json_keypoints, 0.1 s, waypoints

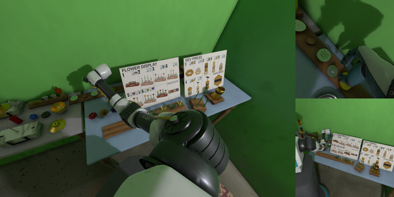R 657 -394 75, 0 0 -100, 96 -29 0, 28, tips 15 25 124, 24 68 125, 6 69 126, -10 40 67, -21 39 59. Base. Head -56 47. Camera 71 -86 643, 34 -56 -76, -83 -56 4
{"arm": {"points": [656.5, -394.5, 194.5, 634.0, -387.4, 74.5, 679.7, -401.5, 74.6], "thumb": [15.2, 25.5, 124.0], "index": [23.6, 68.0, 125.3], "middle": [6.4, 68.5, 125.8], "ring": [-10.1, 40.2, 66.5], "little": [-21.5, 39.5, 59.3]}, "base": [0.0, 0.0, 0.000], "head": [-0.979, 0.821]}

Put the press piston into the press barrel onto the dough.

{"arm": {"points": [656.1, -392.6, 190.3, 634.3, -386.5, 70.0, 679.9, -400.5, 70.6], "thumb": [15.2, 25.8, 124.7], "index": [23.4, 67.7, 125.3], "middle": [6.0, 68.4, 124.9], "ring": [-10.2, 39.5, 66.1], "little": [-20.9, 39.5, 58.4]}, "base": [0.0, -0.1, 0.001]}
